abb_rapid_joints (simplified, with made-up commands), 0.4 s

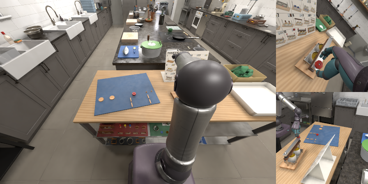R joints -12 18 -29 93 -28 53 72, 530 -190 1058, 1 0 -100, 30 -95 0, 47, tips 14 16 124, 24 78 125, 7 78 125, -10 41 62, -21 40 56. Torso joints 627. Base. Head 0 48. Camera 21 153 1511, 67 0 -74, 0 -100 0
MoveAbsJ [-11.6,17.7,-28.8,93.1,-28.2,53.2,71.7], v10, fine, tool0;
g_MoveTo 47.0;
Set_thumb [14.2,15.7,123.7];
Set_index [24.5,77.7,125.0];
Set_middle [7.2,77.8,125.3];
Set_ring [-9.8,41.1,62.2];
Set_little [-21.4,39.9,55.5];
Set_torso [626.9];
Set_base [0.0,0.0,0.0];
Set_head [-0.1,47.9];

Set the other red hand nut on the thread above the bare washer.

MoveAbsJ [-11.6,17.5,-28.8,92.6,-28.1,53.9,71.4], v20, fine, tool0;
g_MoveTo 45.1;
Set_thumb [14.8,16.5,124.7];
Set_index [23.4,76.4,125.1];
Set_middle [6.9,77.3,125.4];
Set_ring [-9.7,40.8,65.5];
Set_little [-21.6,39.7,59.1];
Set_base [0.0,-0.1,0.0];
